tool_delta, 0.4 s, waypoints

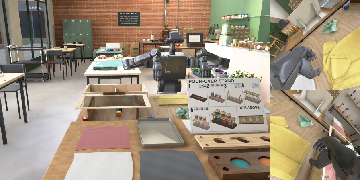R 198 408 1865, 1 100 0, 6 0 -100, 40, tips 15 19 124, 21 74 125, 4 74 125, -12 75 122, -28 77 109. L 556 409 1883, 0 100 -1, -6 1 100, 40, tips 15 -19 124, 21 -75 125, 4 -74 125, -12 -75 121, -28 -77 109. Base. Camera 1391, 0 26 97, 100 0 0

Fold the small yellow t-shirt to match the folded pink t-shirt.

R500517490500500500501t500500500i500500500m500500500r500500500l500500500 L499482490500500500501t500500500i500500500m500500500r500500500l500500500 B500500500
